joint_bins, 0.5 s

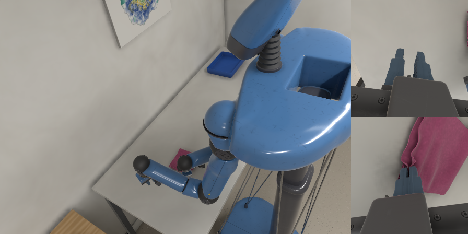R joints -52 15 75 -27 -95 9, 424 64 831, 31 -34 -89, 59 -66 47, 2. L joints 13 8 108 12 -108 -30, 500 267 941, 18 -17 -97, -37 -92 9, 20. Torso joints 738. Base. Camera -194 735 2086, 50 -54 -68, -82 -55 -16

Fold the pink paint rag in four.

128 128 127 128 128 128 42 128 128 128 128 128 128 53 128 128 128 128
